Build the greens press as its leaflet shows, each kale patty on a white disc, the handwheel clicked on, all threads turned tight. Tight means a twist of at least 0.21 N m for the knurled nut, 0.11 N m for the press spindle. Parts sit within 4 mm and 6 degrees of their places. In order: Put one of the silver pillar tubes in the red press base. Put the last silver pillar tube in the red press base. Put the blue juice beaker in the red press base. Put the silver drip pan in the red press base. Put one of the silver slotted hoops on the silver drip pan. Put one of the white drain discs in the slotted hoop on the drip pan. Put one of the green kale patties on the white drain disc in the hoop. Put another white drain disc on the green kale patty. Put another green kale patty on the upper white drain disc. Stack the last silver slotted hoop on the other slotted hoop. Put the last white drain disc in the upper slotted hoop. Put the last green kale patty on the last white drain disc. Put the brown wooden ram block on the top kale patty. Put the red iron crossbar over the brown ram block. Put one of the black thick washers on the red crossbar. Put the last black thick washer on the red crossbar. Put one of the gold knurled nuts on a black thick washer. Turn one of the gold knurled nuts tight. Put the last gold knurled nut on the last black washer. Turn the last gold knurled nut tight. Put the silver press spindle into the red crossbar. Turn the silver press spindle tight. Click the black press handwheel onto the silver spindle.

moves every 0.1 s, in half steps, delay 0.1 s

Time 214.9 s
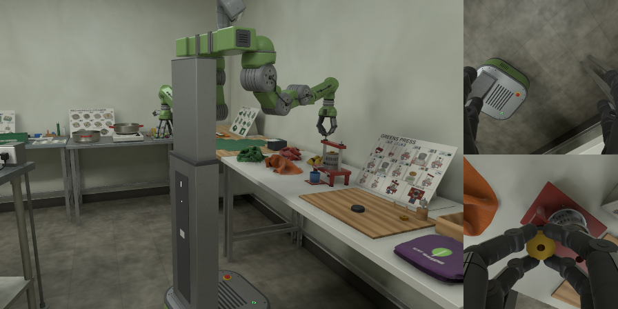C512 R633565706500600500581500441005t519489645i518510646m482510646r482491646e580511650 L405577759500600500537500593126t518574647i518426647m482426647r482574647e454541705

R498498496
R498502496
R498506496
R498508496
R498508496
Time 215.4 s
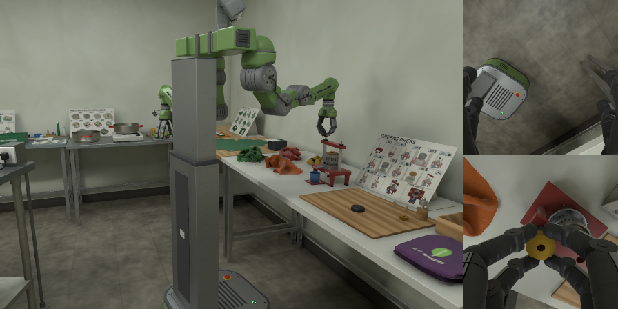C512 R633565706500600500581500441005t519489645i518510645m482510646r482491646e580512650 L405577759500600500537500593126t518574647i518426647m482426647r482574647e454541705

R498512496
R500510498i501487494m501487494r501511495
R500508498
R500506496
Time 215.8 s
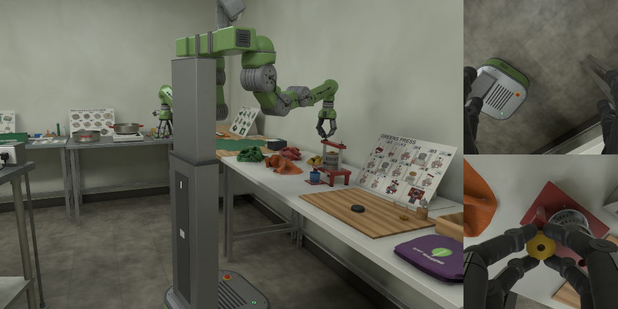C512 R633568706499600500581500441004t519490645i518510645m482510646r482491646e580513650 L405577759500600500537500593126t518574647i518426647m482426647r482574647e454541705

hold
Rt499509496i501488495m501487494r501511495
Ri501488495m501487494r501511495
Ri501488495m501487494r501511495
R500502498500508500500i501488495m501487494r501511495
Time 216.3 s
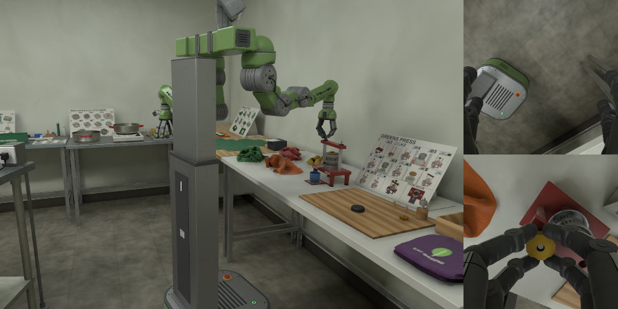C512 R633568706500600500581500441004t519489645i518510645m482510646r482491646e580514649 L405577759500600500537500593126t518574647i518426647m482426647r482574647e454541705

R500502498500544500500i501488495m501487494r501511495
R500500498500584500500i501488495m501487494r501511495
R500500498500606500500i501488495m501487494r501511495
R500500498500612500500i501488495m501487494r501511495
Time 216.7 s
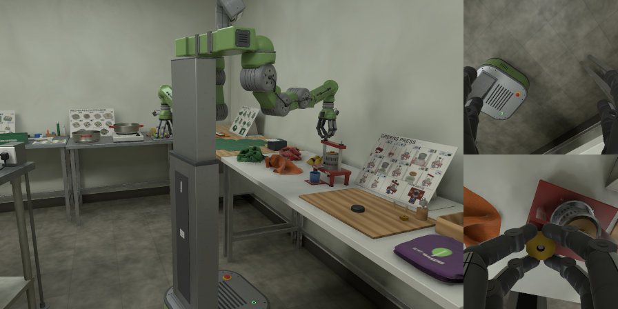C512 R633568706500600500553500415004t519489645i518509645m482510646r482491645e580515650 L405577759500600500537500593126t518574647i518426647m482426647r482574647e454541705

R500500498500612500500i501488495m501487494r501511495
R500500498500612498500t500508497i500487494m500486494r500513494
R500500498500612498500
R500500498500612500500
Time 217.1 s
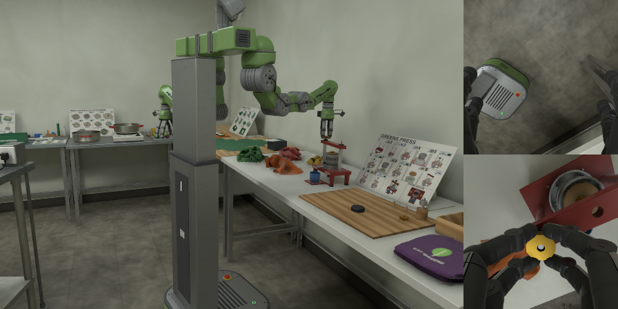C512 R633568706500600500476500403004t519489645i518509645m482510646r482492645e581519650 L405577759500600500537500593126t518574647i518426647m482426647r482574647e454541705

R500498498500612500500
R500498498500612500500t499507497i500487494m500487494r500512494
R500498498500610500500
R500498498500612500500
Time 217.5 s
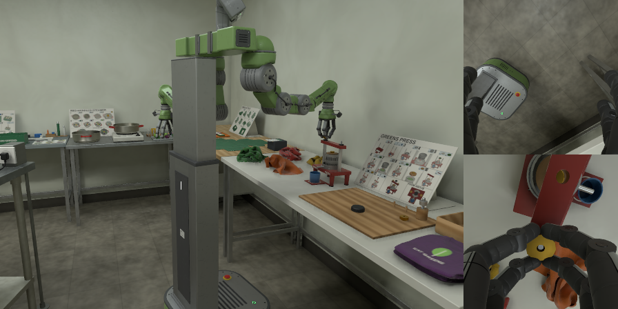C512 R633569706500600500414500449000t519492644i518508644m482508645r482493645e581523651 L405577759500600500537500593126t518574647i518426647m482426647r482574647e454541705

R500498498500612500500
R500498498500612498500
R500498498500612498500
R500498498500610500500
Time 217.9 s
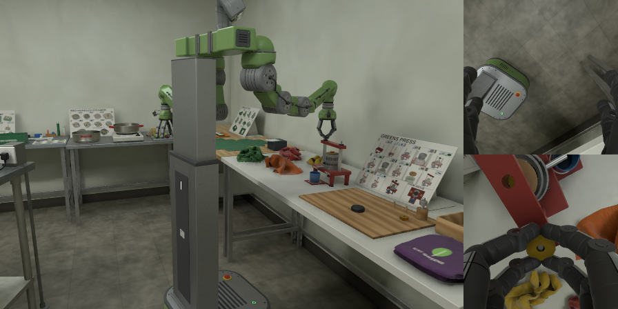C512 R633569706500600499403501525000t519492644i518508644m482508645r482493645e581525651 L405577759500600500537500593126t518574647i518426647m482426647r482574647e454541705

R500496498502610500500
R500496498502612500500
R500496498500612500500
R500496496500612500500
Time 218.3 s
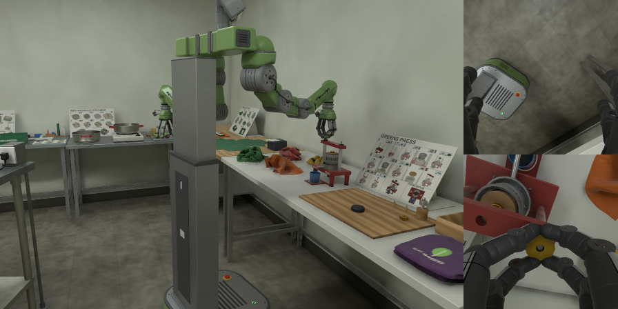C512 R633569706500600500450500586000t519492644i518507644m482507645r482493645e582527651 L405577759500600500537500593126t518574647i518426647m482426647r482574647e454541705

R500496496500610500500
R500496496500612500500
R498496496500612500500
R498496498500612500500
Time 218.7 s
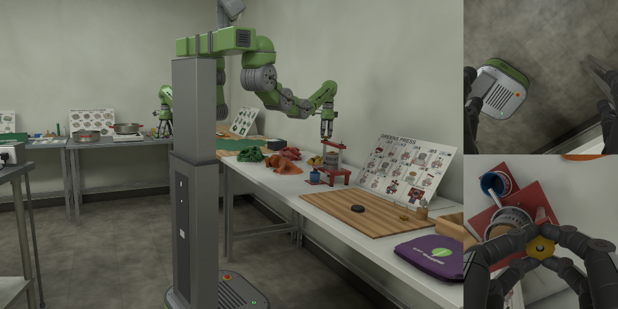C512 R633569706500600499526501597000t519492644i518507644m482507645r482493645e582528652 L405577759500600500537500593126t518574647i518426647m482426647r482574647e454541705

R498496498500612500500
R498496496500610500500
R498496496502610498500
R498496498502604498500
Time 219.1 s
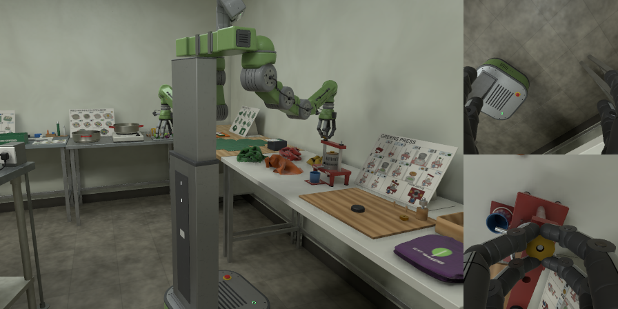C512 R633569706499600499587501549000t519492644i518507644m482507645r482492645e582528652 L406577759500600500537500593126t518574647i518426647m482426647r482574647e454541705

R498496498500568500500
hold
R498496498500504500500
hold
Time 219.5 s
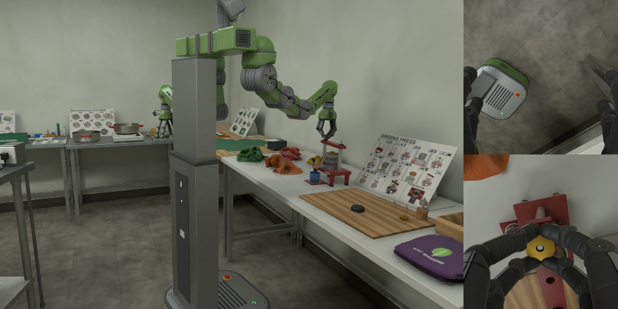C512 R633569706499600500599501511000t519492644i518507644m482507645r482492645e582528652 L405577759500600500537500593126t518574647i518426647m482426647r482574647e454541705

Ri500488495m500488495
R498496498500494500500t499503499i500493497m500493497r500508497
R498496498500492500500t499495501i500503500m500503500r500498500
R498496498500490500500t499491502i500510502m500510502r500491502
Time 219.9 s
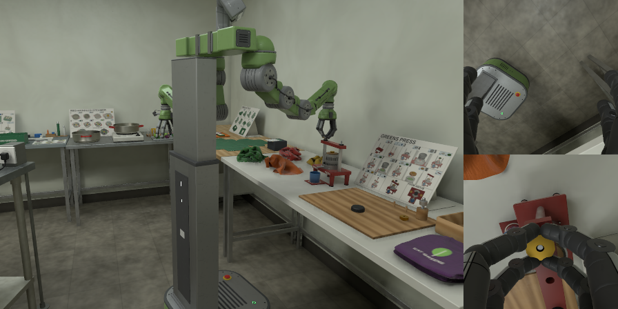C512 R633569706500600500599501513000t519492645i518507645m482507645r482492645e582529652 L405577759500600500537500593126t518574647i518426647m482426647r482574647e454541705

R498496498500482500500t499490502i500511502m500511502r500490502
R498496498502448500500t499491502i500510502m500511502r500490502
R498500498500412500500i500505501m500508501
R500500496500392500500t500499500i500501500m500502500r500498500
